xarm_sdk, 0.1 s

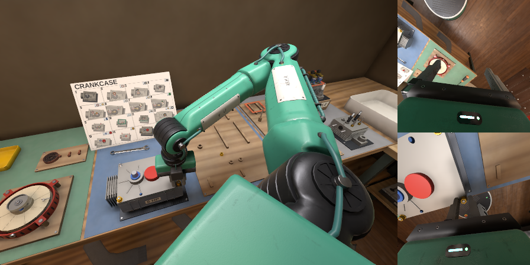R 362 -252 97, 0 0 -100, -63 -78 1, 22. L 465 316 428, 0 0 -100, 0 100 0, 110. Base. Head -49 42. Camera 109 -63 598, 49 -55 -68, -75 -66 0
right.set_servo_cartesian([362.5, -252.2, 96.6, 179.7, 0.0, -38.9])
right.set_gripper_position(170)
left.set_servo_cartesian([464.8, 315.9, 428.3, 180.0, -0.1, -180.0])
left.set_gripper_position(850)
base.move(0.0, 0.0, 0.0)
head.move(-48.7, 42.4)

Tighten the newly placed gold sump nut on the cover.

right.set_servo_cartesian([362.7, -252.0, 96.8, 179.7, 0.1, -10.8])
left.set_servo_cartesian([464.8, 315.8, 428.4, 180.0, -0.1, -180.0])
base.move(0.1, -0.1, 0.0)
head.move(-48.5, 42.4)
